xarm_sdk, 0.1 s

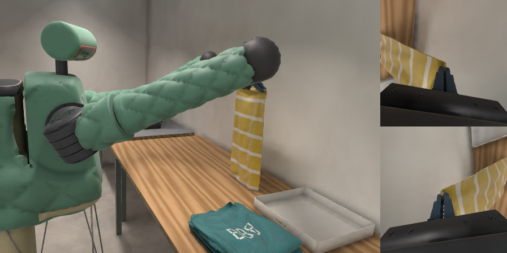R 918 -21 525, 82 0 -57, -57 1 -82, 4. L 920 201 527, 82 0 -58, 58 0 82, 3. Base. Camera 29 -1081 644, 43 87 -23, 90 -43 5
right.set_servo_cartesian([918.1, -20.5, 524.6, -125.1, 0.2, -90.4])
right.set_gripper_position(32)
left.set_servo_cartesian([919.8, 201.2, 526.6, 125.3, 0.1, 90.0])
left.set_gripper_position(22)
base.move(0.0, 0.0, 0.0)

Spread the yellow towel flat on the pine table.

right.set_servo_cartesian([918.7, -20.6, 537.9, -124.9, 0.2, -90.4])
right.set_gripper_position(0)
left.set_servo_cartesian([920.5, 201.1, 539.5, 125.2, 0.2, 90.1])
left.set_gripper_position(0)
